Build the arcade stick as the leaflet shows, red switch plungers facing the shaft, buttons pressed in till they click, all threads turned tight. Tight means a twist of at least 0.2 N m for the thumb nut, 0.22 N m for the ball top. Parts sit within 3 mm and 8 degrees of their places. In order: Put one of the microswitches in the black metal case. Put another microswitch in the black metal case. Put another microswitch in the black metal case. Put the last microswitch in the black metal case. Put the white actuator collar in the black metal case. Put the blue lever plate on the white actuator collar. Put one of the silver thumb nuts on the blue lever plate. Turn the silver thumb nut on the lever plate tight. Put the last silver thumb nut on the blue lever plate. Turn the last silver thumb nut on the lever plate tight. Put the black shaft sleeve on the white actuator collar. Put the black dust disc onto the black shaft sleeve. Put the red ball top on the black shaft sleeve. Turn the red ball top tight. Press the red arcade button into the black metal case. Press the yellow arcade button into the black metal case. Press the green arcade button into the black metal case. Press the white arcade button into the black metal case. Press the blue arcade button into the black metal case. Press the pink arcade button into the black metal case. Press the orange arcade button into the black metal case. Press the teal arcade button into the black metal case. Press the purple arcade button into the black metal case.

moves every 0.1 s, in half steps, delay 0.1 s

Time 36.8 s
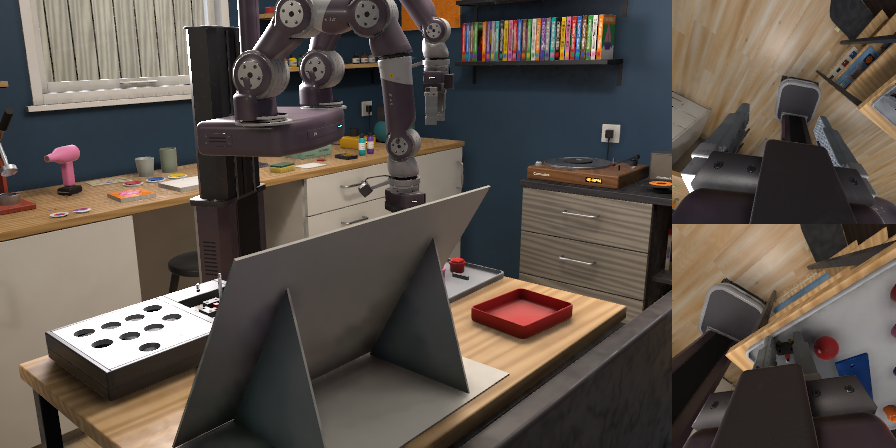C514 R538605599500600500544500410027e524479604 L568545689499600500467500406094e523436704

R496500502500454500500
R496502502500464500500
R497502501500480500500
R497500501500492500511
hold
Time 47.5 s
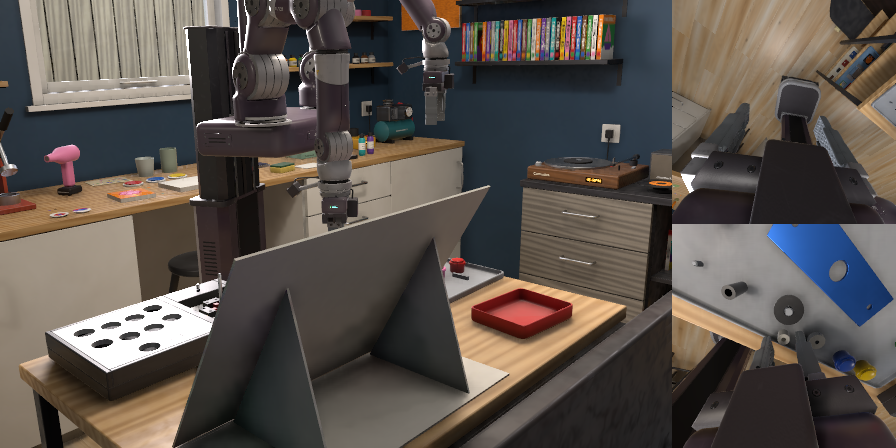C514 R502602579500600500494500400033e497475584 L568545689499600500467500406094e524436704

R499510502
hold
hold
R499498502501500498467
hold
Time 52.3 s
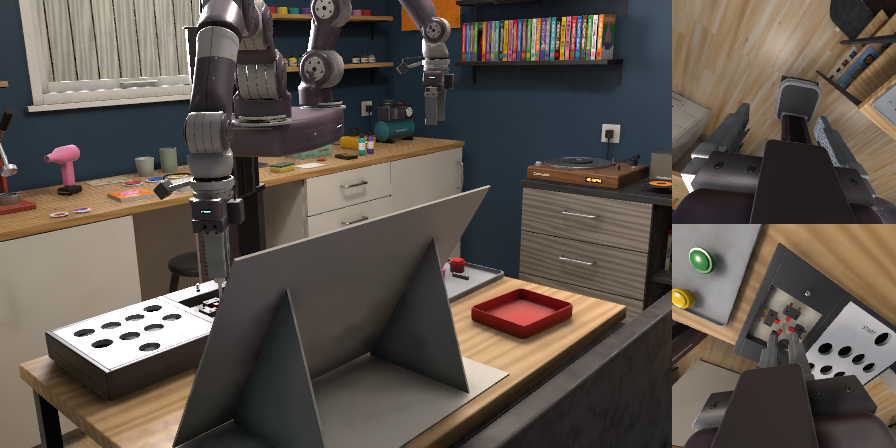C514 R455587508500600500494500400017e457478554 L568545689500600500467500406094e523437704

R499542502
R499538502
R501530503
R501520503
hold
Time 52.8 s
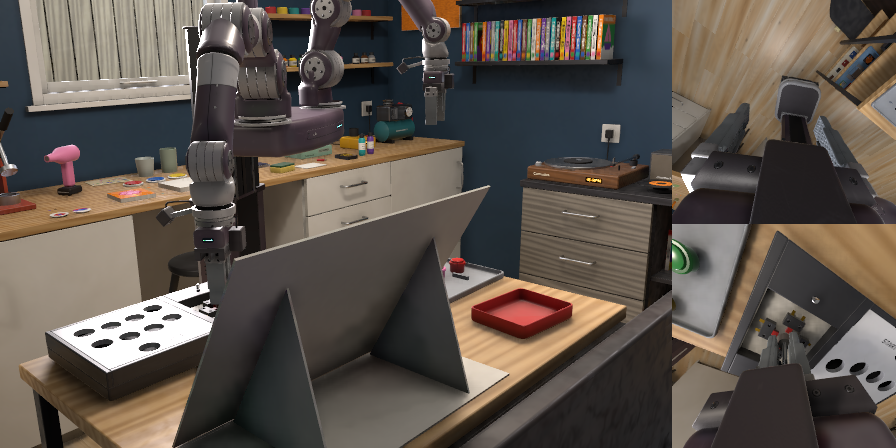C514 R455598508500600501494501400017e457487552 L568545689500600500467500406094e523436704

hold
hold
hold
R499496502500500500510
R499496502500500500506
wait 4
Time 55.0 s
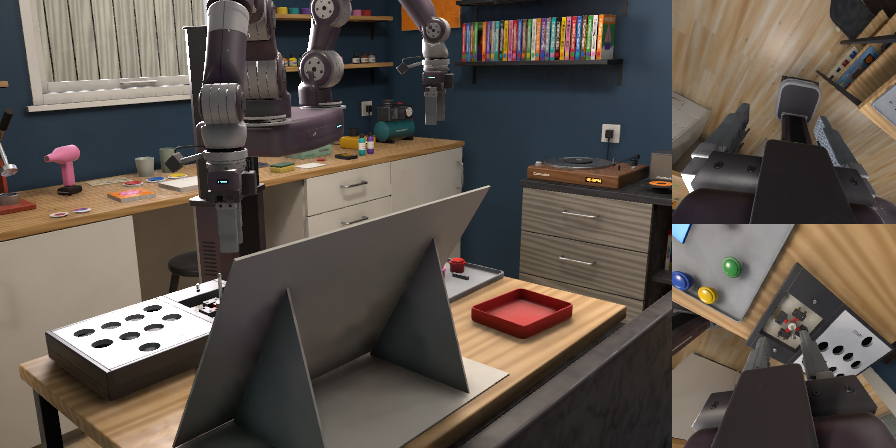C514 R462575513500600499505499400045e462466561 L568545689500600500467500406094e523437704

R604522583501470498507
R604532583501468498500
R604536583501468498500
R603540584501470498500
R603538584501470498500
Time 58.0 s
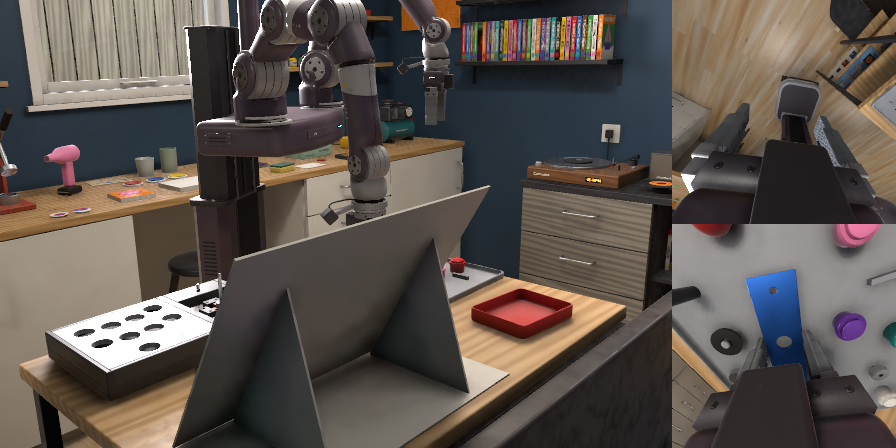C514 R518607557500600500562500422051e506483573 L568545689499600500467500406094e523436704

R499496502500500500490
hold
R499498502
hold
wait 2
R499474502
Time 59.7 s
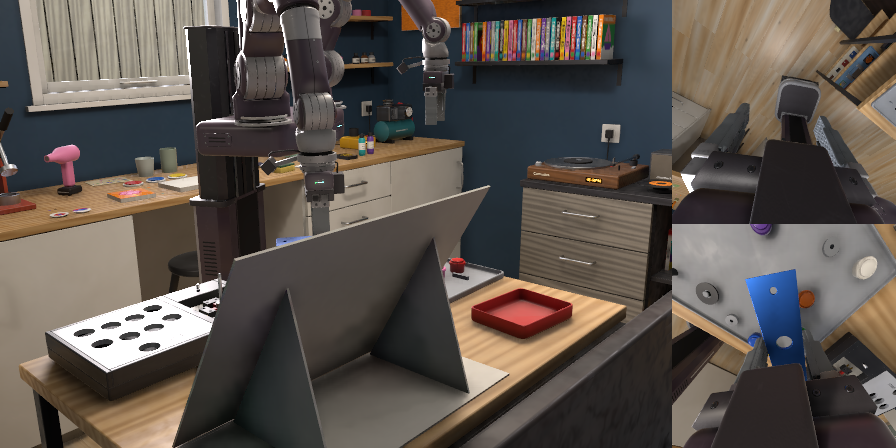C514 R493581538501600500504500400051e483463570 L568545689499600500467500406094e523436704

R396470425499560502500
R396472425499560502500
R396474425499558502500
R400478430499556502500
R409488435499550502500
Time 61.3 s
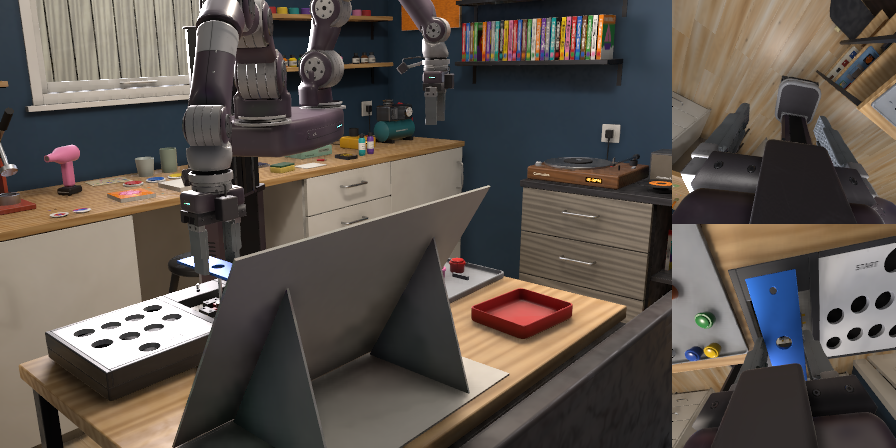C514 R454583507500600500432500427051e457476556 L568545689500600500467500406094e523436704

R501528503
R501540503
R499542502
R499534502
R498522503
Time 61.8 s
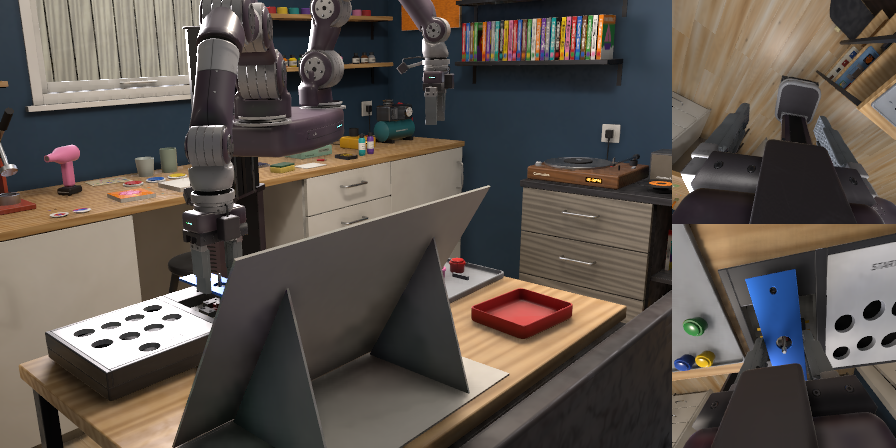C514 R454592508500600501432500427051e457482554 L568545689500600500467500406094e523436704

R499510502
hold
hold
hold
R501502503
R499510502
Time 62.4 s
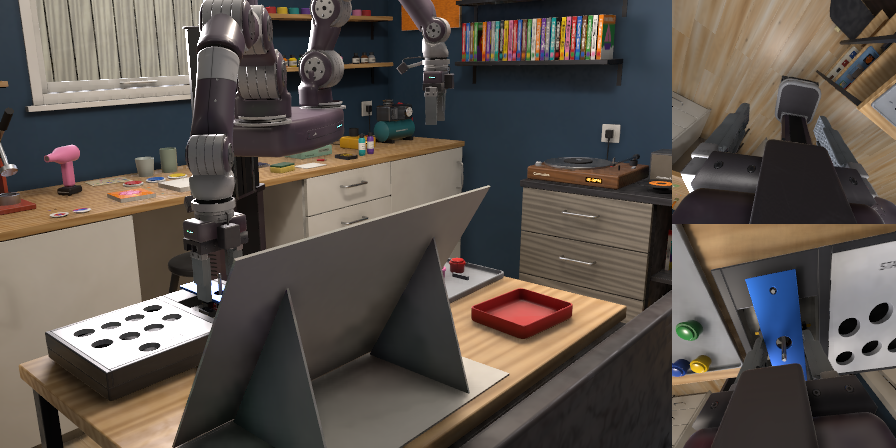C514 R454595507500600500432500427051e457484553 L568545689500600500467500406094e523437704

R499512502
R499508502
R499504502498500499500
hold
hold
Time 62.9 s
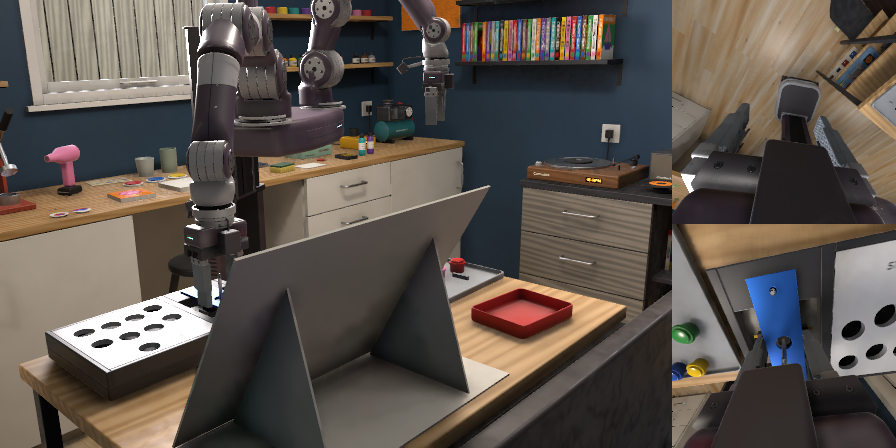C514 R454597508500600500432500427051e457486552 L568545689500600500467500406094e523436704

hold
R499502502498500499510
R499502502498500499506
hold
hold
hold
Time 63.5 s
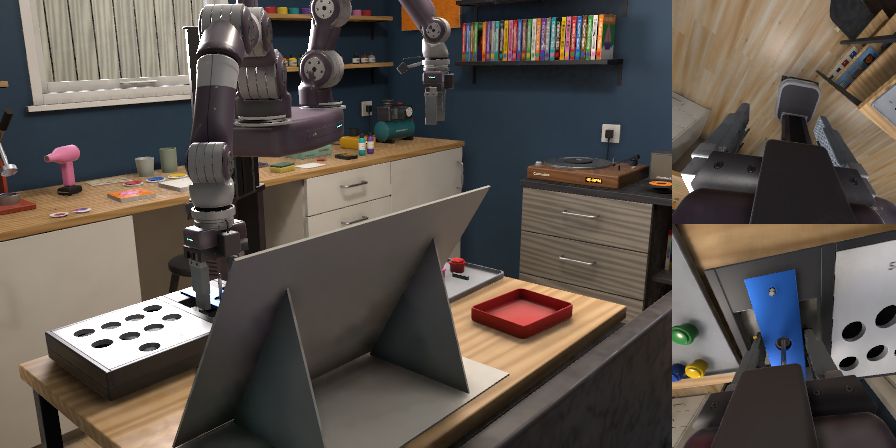C514 R454598507500600500432500427057e457487552 L568545689500600500467500406094e523437704

hold
hold
R501472503
R501442503
R501416503500498500500
R504408505502494501495
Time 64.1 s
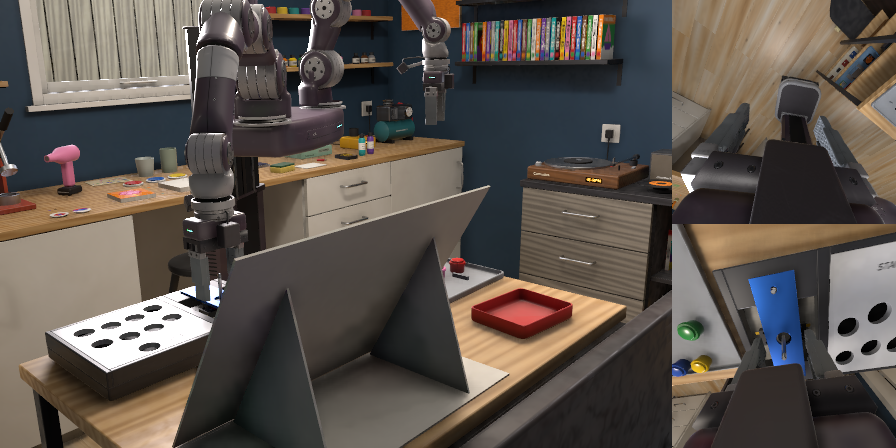C514 R454592507500600499432500427057e457482554 L568545689500600500467500406094e523436704

R523420505502486501500
R548446508500478500488
R582476513500470500500
R612500516500464500493
R628520520503458499500
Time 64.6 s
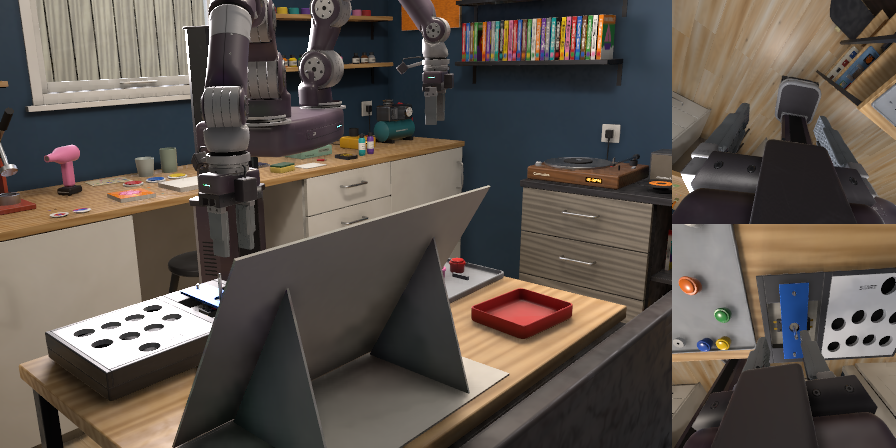C514 R464576509500600499444499417045e463470559 L568545689500600500467500406094e523436704

R633532520501456498500
R632536522501456498500
R630536521498456499500
R630538521498456499500
R627540522499456497500
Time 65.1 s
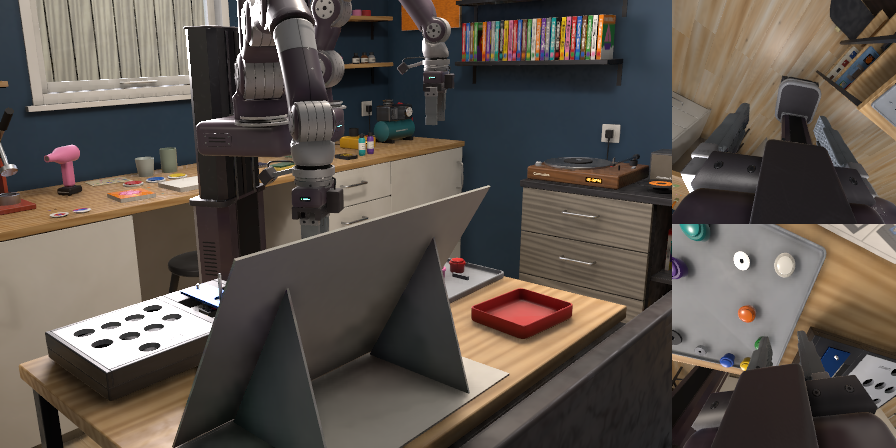C514 R498584514499600500479500402038e483476559 L568545689500600500467500406094e523436704

R610546518499460497500
R587552514499468497500
R554554509499480497500
R526548505499490497500
R507532504
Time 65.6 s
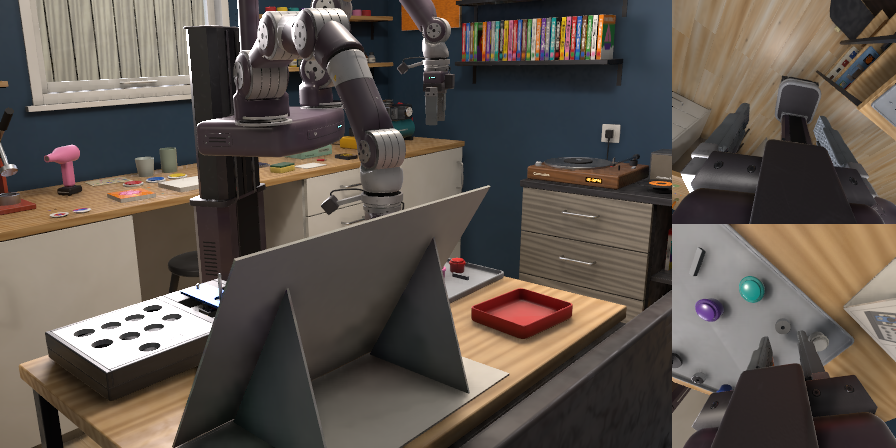C514 R523597518500600500510500401038e499490560 L568545689500600500467500406094e523436704

R499516502
R499506502
R499500502
hold
hold
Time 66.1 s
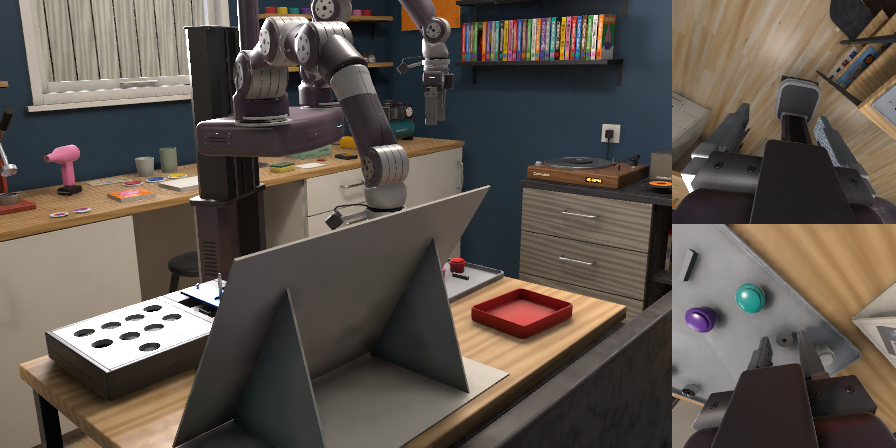C514 R524602518500600500512500401038e500495560 L568545689500600500467500406094e523436704

R497506501
R496514502
R496520502
R499518502
R499510502
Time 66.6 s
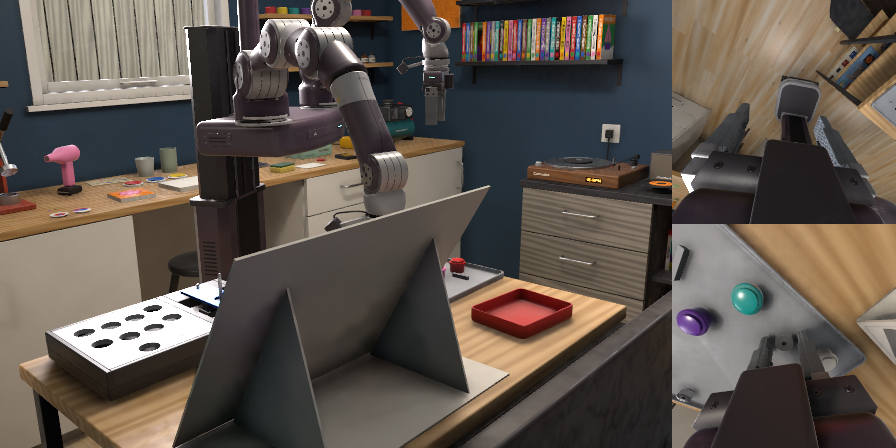C514 R524606518500600500512500401038e500497559 L568545689500600500467500406094e523436704

hold
hold
R499496502500500500462
hold
hold
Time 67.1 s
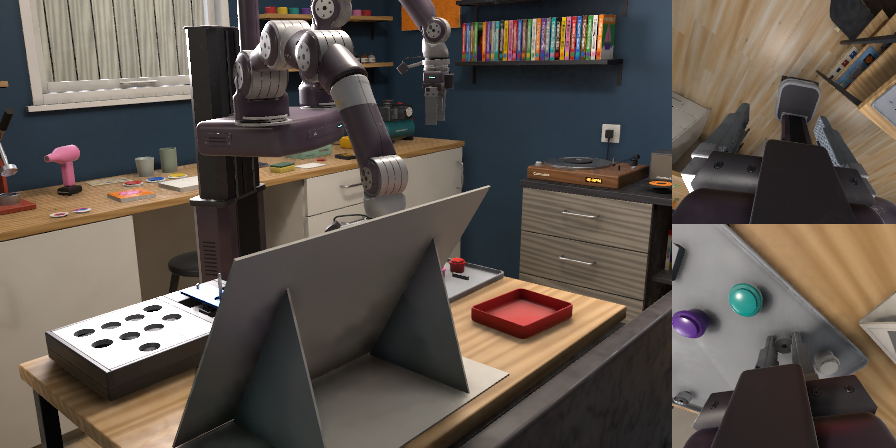C514 R524607518500600500512500401023e500499559 L568545689500600500467500406094e523436704

hold
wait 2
R493476503499494502500
R481454504499488502500
R449444505500478500500
R416444504500472500500
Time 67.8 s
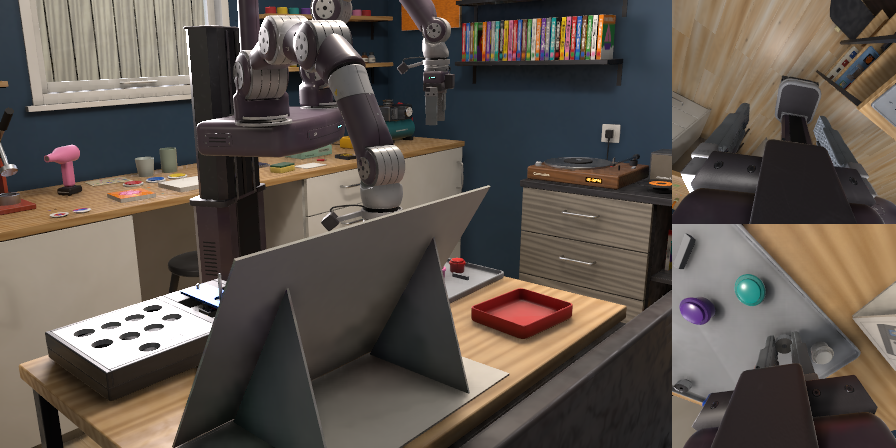C514 R521601518500600500518500402022e499494560 L568545689499600500467500406094e523436704

R390452504500466500500
R377460505502464501500
R371466506501462503500
R370466505501462503500
R370466505501462503500
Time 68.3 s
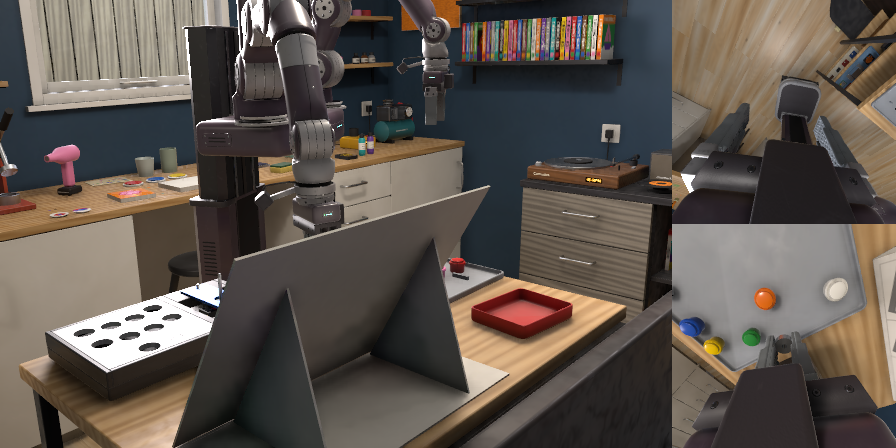C514 R492591518501600500548499412022e482478559 L568545689499600500467500406094e523436704

R370466505501462503500
R370466505501462503500
R371468506501462503500
R376474507501464503500
R386482506501468503500
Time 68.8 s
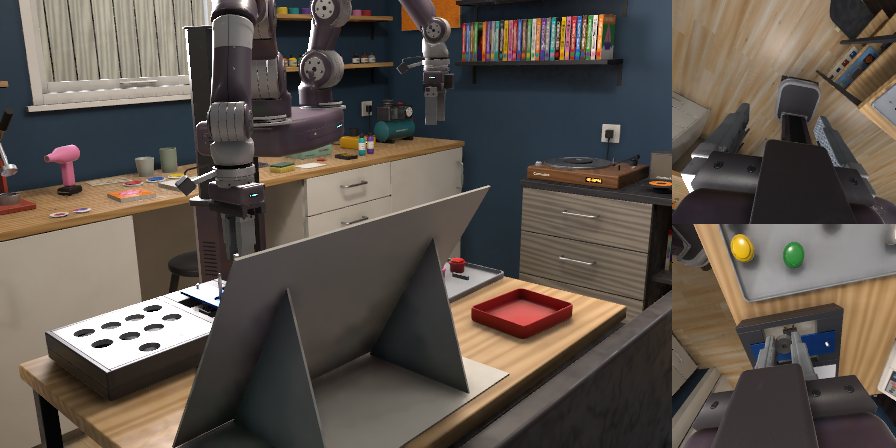C514 R459582519501600500575499433022e461470561 L568545689499600500467500406094e523437704

R412502507501476503500
R440524504499482502500
R468538501499490502500
R489542502
R499530502
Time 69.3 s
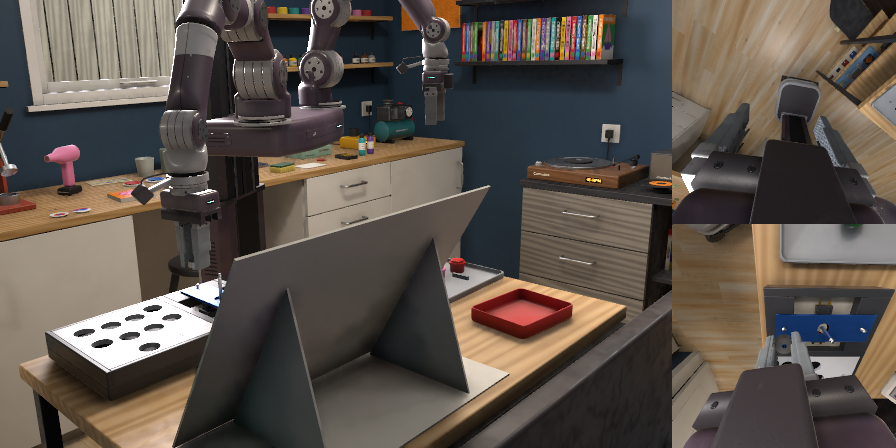C514 R442587519500600500585500447022e449472560 L568545689500600500467500406094e523437704

R501516503
R501504503
hold
hold
R501508503
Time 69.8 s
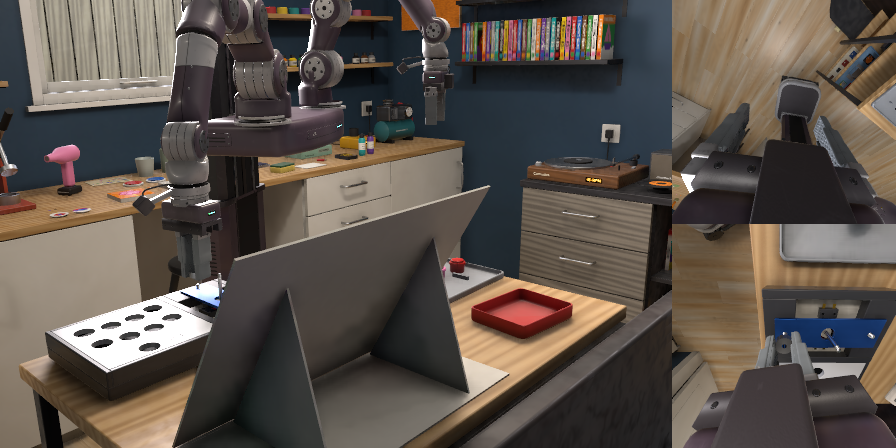C514 R442591519500600500585500447022e449476559 L568545689500600500467500406094e523436704

R501516503
R501518503
R499514502
hold
hold
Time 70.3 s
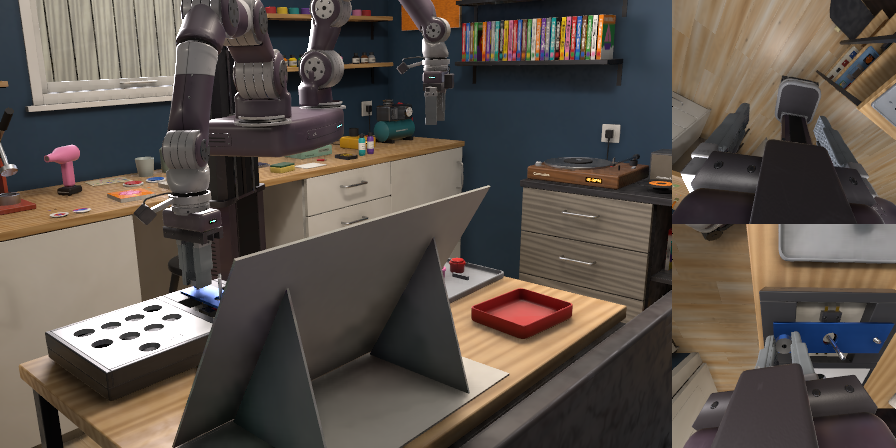C514 R442594519500600500585500447022e449479557 L568545689500600500467500406094e523436704

hold
R501502503500548500500
R499502504500598500500
R499502504498620499500
R501502503498622499500
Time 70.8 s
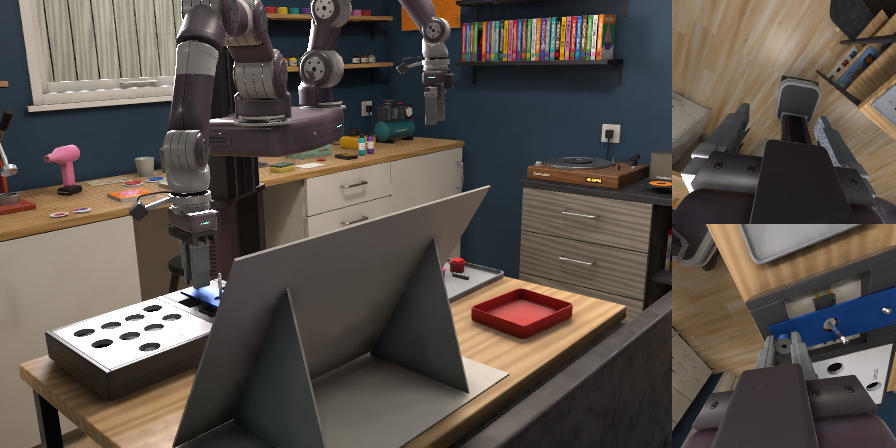C514 R442594519500600500553500415022e449479557 L568545689500600500467500406094e523436704

R501502503499622497500
R502502504499622497500
R502502504498622499500
R502502504498622499500
R503502502499622497500
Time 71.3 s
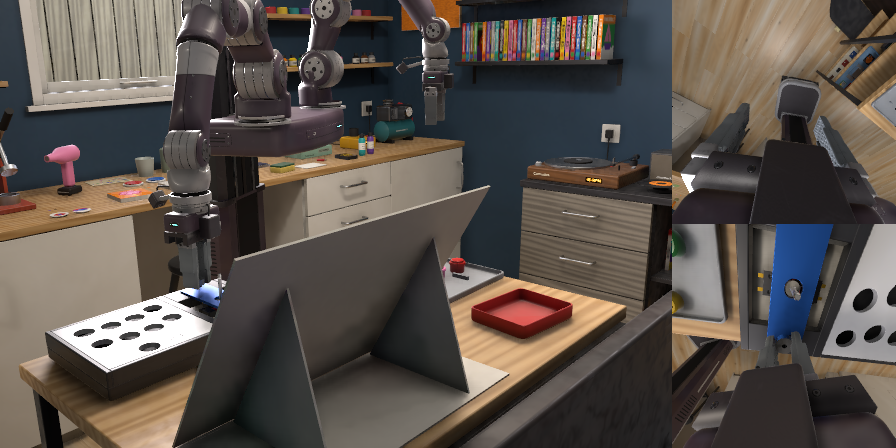C514 R442594519499600500449500414022e449479557 L568545689500600500467500406094e523436704

R502502501499622497500
R502502501498622499500
R502502501498622499500
R502502501498620496500e497498493 Le500502500
R503502499497620498500
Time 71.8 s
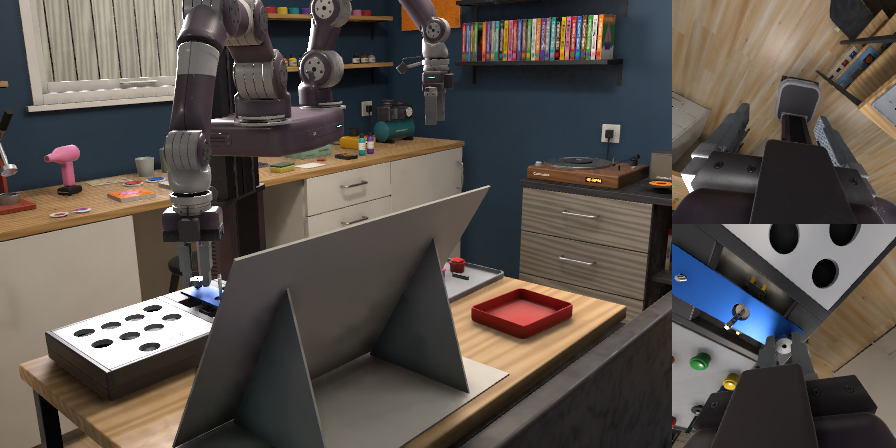C514 R442594519499600501400499507022e450479557 L568545689500600500467500406094e523436704

R501502498498622499500
R501502498499622497500
R500502500498622499500
R500502500497622498500
R500502500497622498500
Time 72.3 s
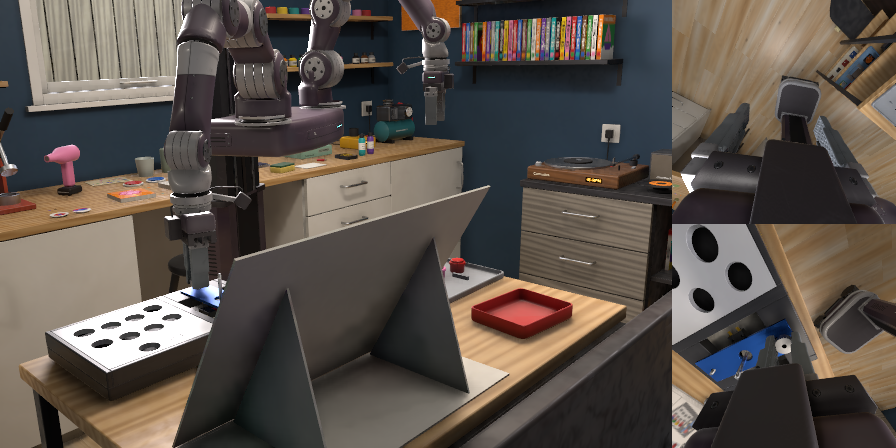C514 R442594519499600501460499592022e449479556 L568545689500600500467500406094e523437704

R500502500498622499500
R500502500498622499500
R498502499497622498500
R497502501497622498500
R497502501498618499500
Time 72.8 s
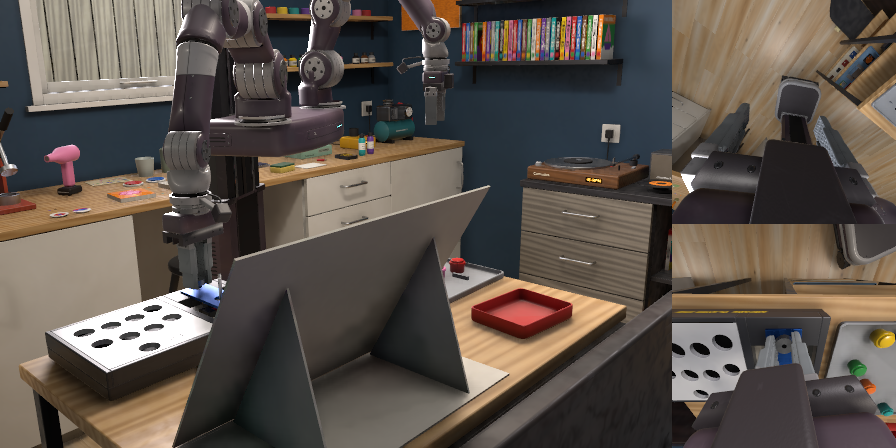C514 R442594519500600501564499577022e449479557 L568545689500600500467500406094e523437704

R499502502498598499500
R499502502498572499500
R499496502500540500500
R499492502
hold
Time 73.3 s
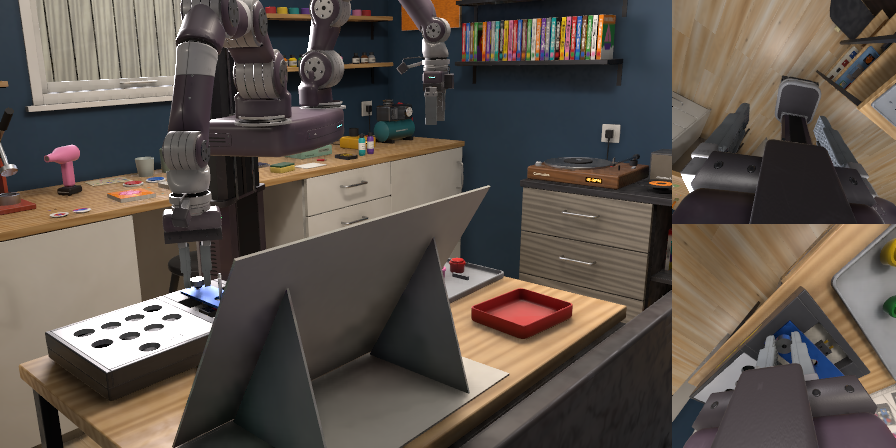C514 R442594519500600501597500523022e449479557 L568545689500600500467500406094e523437704

hold
hold
R499494502
R499496502500500500510
R499498502
hold
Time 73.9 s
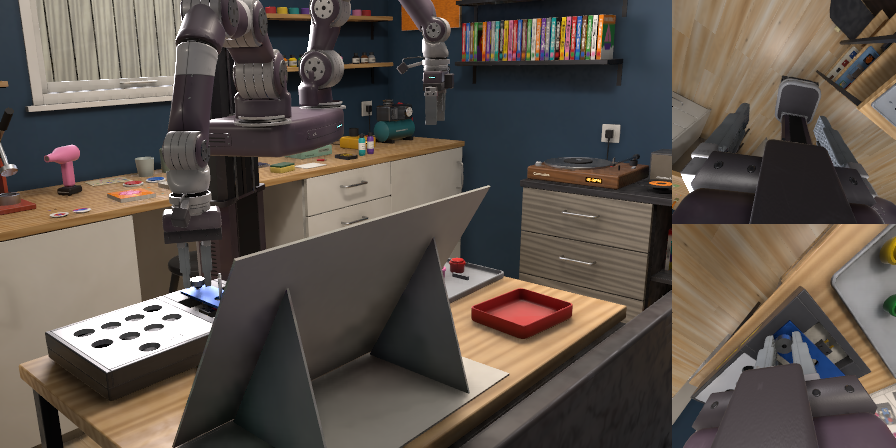C514 R442594519500600500597500522032e449478557 L568545689500600500467500406094e523437704

hold
R501498503500492500500
R501498503500452500500
R499498504500408500500
R499498504499384502500
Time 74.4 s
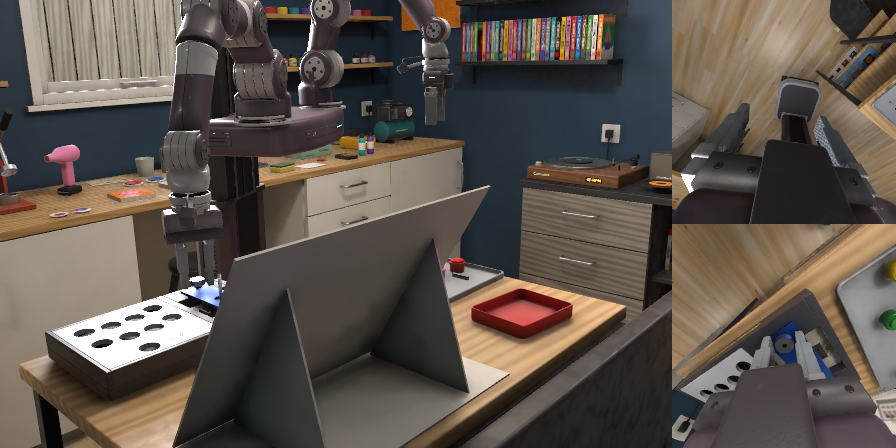C514 R442594519500600501590500544032e449478557 L568545689500600500467500406094e523437704

R501498503499380502500
R501498503500380500500
R499498502500380500500
R499498502500380500500
R499498502502380501500
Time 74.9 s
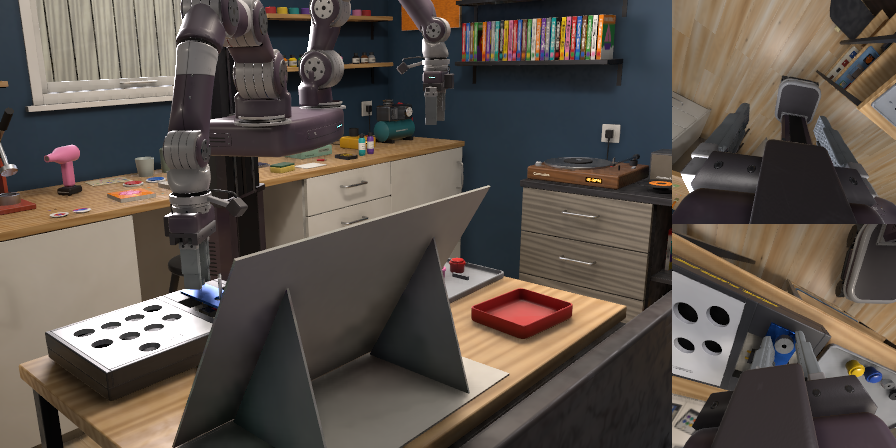C514 R442594519500600500502500600032e449478557 L568545689500600500467500406094e523437704

R499498502501378503500
R501498503499378502500
R501498503500380500500
R499498502502380501500
R499498502502380501500
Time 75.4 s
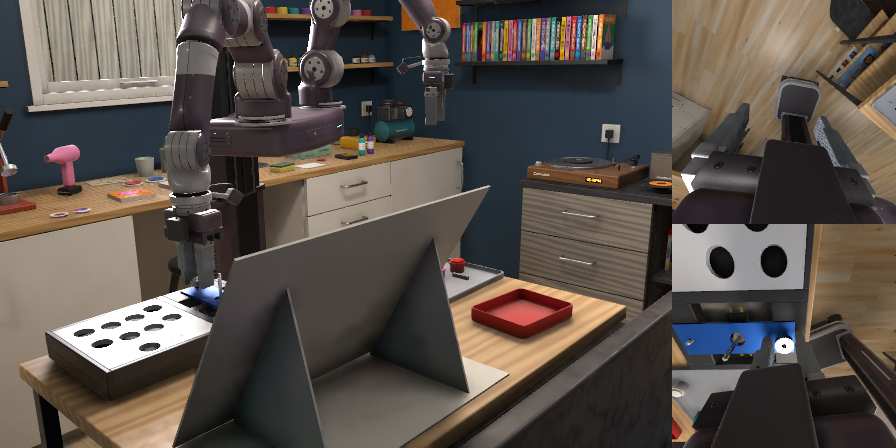C514 R442594519500600500412500547032e449478557 L568545689500600500467500406094e523437704

R499498502500380500500
R499498502500380500500
R499498502499380502500
R501498503499380502500
R501498503499380502500
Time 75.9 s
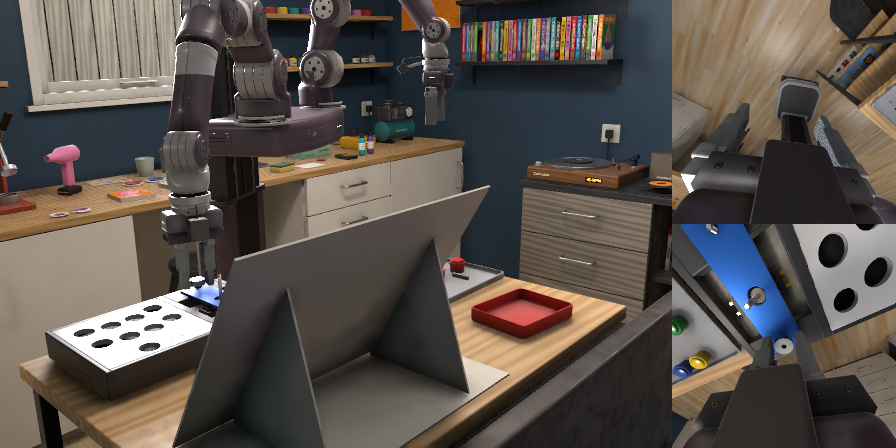C514 R442594519500600500418500443032e449478557 L568545689500600500467500406094e523437704

R501498503499380502500
R499498502502378501500
R499496502502378501500
R500498500499380502500
R499498502499380502500
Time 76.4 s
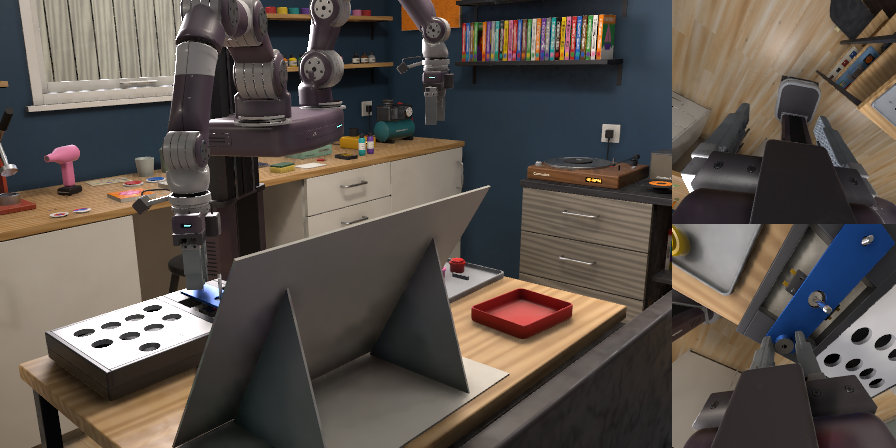C514 R442594519500600500514500401032e449479557 L568545689500600500467500406094e523437704

R501498503500384500500
R501496503500404500500
R499498502500430500468
R499498502500462500500
hold
